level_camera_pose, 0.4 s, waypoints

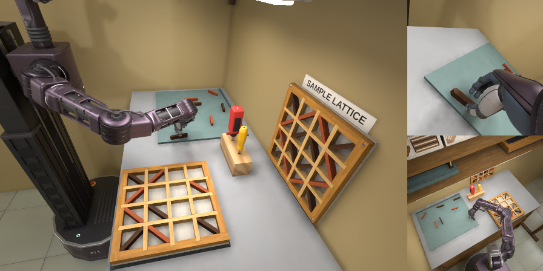R -85 570 757, 0 100 0, -32 0 95, 20, tips 12 23 104, 20 56 106, 5 55 105, -8 34 55, -18 33 50. Base. Camera 614, 3 61 79, 100 -5 0
R479642439500600500468500595020t500500500i500500500m500500500r500500500l500500500 B500500500

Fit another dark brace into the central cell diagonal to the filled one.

R479647439500600500468500595020t500501500m500499500l500500499
